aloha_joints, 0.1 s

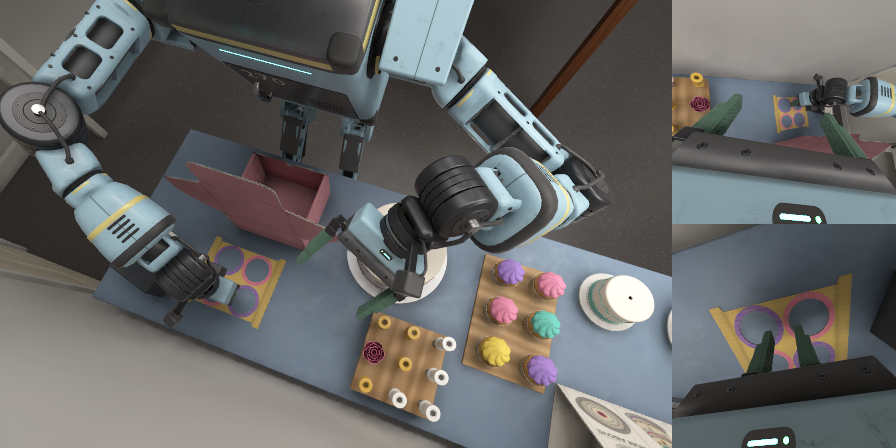R joints 122 6 -124 77 -77 58 67, 533 -28 38, 0 0 -100, -1 -100 0, 29. L joints 75 64 -22 132 83 -76 -134, 473 235 337, 55 -50 -66, -32 -86 39, 110. Torso joints 400. Base. Camera 545 274 819, -31 -13 -94, -33 94 -2
[1.316, 1.113, -0.392, 2.300, 1.445, -1.323, -2.338, 1.00, 2.125, 0.097, -2.166, 1.345, -1.339, 1.021, 1.172, 0.26, 0.400, 0.000, 0.000, 0.000]

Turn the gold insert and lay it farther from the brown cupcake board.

[1.315, 1.112, -0.392, 2.300, 1.444, -1.323, -2.338, 1.00, 2.095, 0.087, -2.173, 1.313, -1.350, 1.008, 1.162, 0.26, 0.400, 0.000, 0.000, 0.000]
